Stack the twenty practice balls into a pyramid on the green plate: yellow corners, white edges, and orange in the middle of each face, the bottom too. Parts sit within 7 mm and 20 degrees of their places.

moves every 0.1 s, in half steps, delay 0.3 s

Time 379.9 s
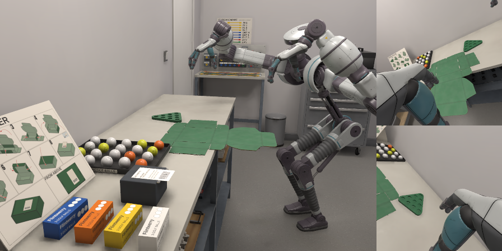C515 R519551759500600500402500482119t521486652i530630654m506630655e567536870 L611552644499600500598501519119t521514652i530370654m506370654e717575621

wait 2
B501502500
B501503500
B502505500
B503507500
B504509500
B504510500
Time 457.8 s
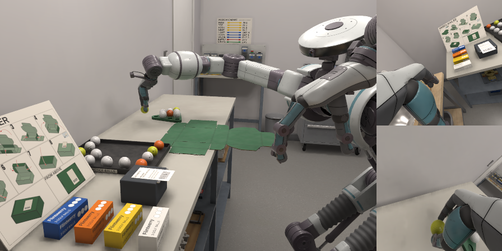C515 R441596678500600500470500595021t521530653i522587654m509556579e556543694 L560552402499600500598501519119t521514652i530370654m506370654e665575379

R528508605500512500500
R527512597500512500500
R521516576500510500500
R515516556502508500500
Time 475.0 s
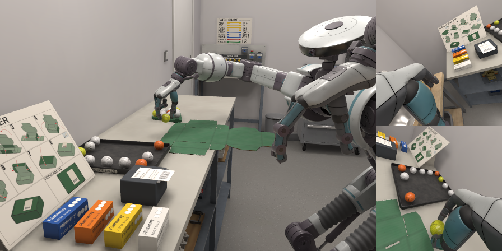C515 R472593626499600499414499449022t521529653i523586655m509556578e581552710 L559553402499600500598501519119t521514652i530370654m506370654e665575379

R517508616
R515508618500502500500
R515510616
R515510616e547524510 Le502498500
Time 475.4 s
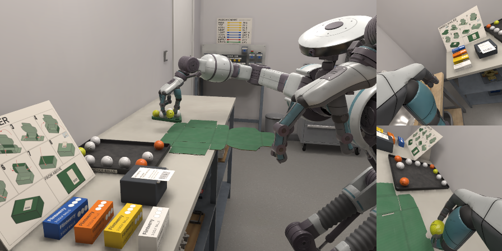C515 R475594649499600499414499450022t521529653i523586655m509556578e595557716 L559552402499600500598501519119t521514652i530370654m506370654e665575379

R515512616502502498500e540522506
R513512616e536522505
R514514612
R514516604502502500500
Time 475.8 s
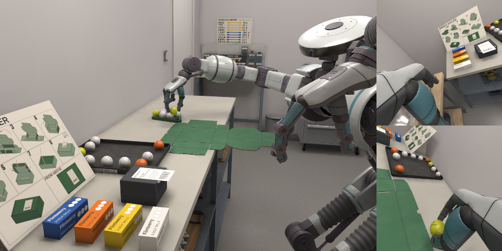C515 R479597673499600499413499450022t521529653i523586655m509556578e606561719 L560553402499600500598501519119t521514652i530370654m506370654e665575379

R512516584
R508514561
R503508530
R501502510
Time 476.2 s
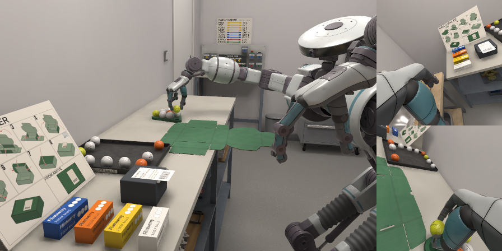C515 R482600695500600499413499451022t521529653i523586655m509556578e613565720 L559552402499600500598501519119t521514652i530370654m506370654e666574379

hold
hold
hold
R500522500
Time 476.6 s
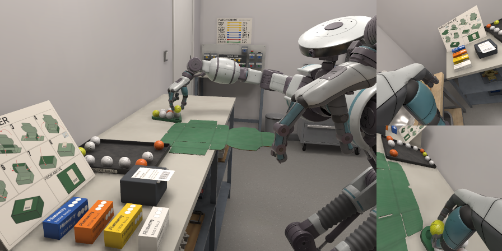C515 R483601700500600500413499451022t521529653i523586655m509556578e615565720 L559552402499600500598501519119t521514652i530370654m506370654e666574379

R498544498t502508499i501492499
R498552500t500503500i500497500
R498538500t500499500i500501500
R498526502
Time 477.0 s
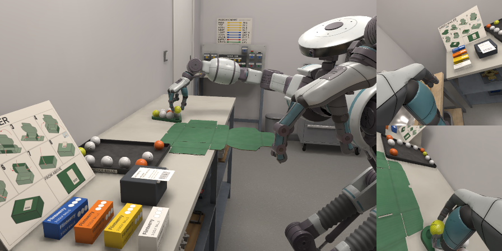C515 R483603700500600500413500451022t522529653i523586655m509556578e615565720 L560552402499600500598501519119t521514652i530370654m506370654e666574379

R500516502t500499500
R498508502t500499500i500501500
Rt500497500i500503500
Rt500495500i499507500m500499504
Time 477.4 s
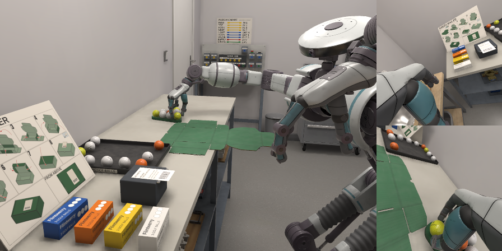C515 R482611700500600500413500451024t522527653i523587655m509556578e615566720 L559552402499600500598501519119t521514652i530370654m506370654e666574379

R500498500i499505500m500498508
R500486500t500498500m500499511
R499472494m500499509
R487458471m500501506
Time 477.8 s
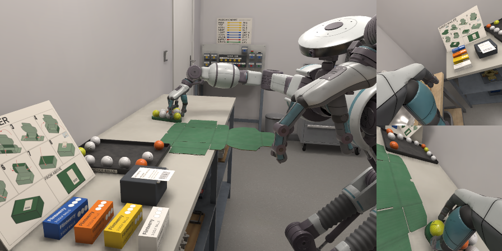C515 R482612701500600500413500451030t522524653i522592655m509555580e615565720 L559552402499600500598501519119t521514652i530370654m506370654e666574379

R475454443500502500500
R462458416m500501502
R455468399500502498500
R450476393500504498500
